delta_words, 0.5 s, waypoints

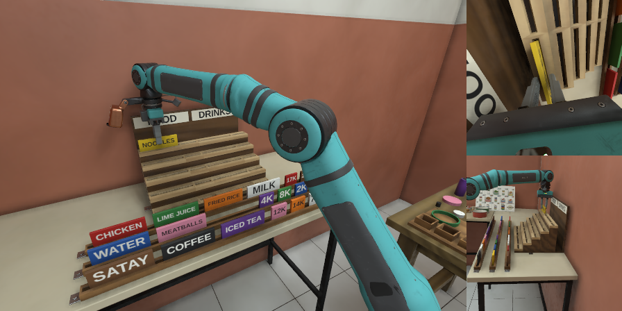R -286 278 801, 0 100 0, 45 0 -89, 21. Base. Camera 463, -1 40 92, 100 2 0

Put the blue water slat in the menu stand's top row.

R up 24 near 1 tipaway 0 B500500500
